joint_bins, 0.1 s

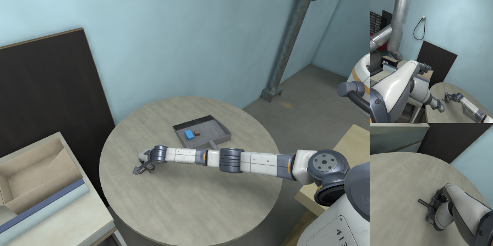R joints 52 28 -31 33 15 -51 46, 598 -415 0, 1 -1 -100, 73 -68 1, 0, tips 18 34 106, 19 52 108, 6 44 65, -10 40 59, -21 40 53. L joints 57 13 3 84 74 -84 27, 542 66 417, -10 -91 -39, -94 22 -26, 96, tips 15 12 123, 21 -106 124, 4 -106 125, -13 -107 122, -28 -104 102. Torso joints 661. Camera 394 122 826, 4 -72 -70, -100 -7 1

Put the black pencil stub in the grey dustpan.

127 131 129 136 129 122 127 0 128 128 128 128 128 128 128 129 128 128 129 127 128 128 128 128 128 128 128 128 128 128 255 128 128 128 128 128 128 128 128 128 128 128 128 128 128 128 128
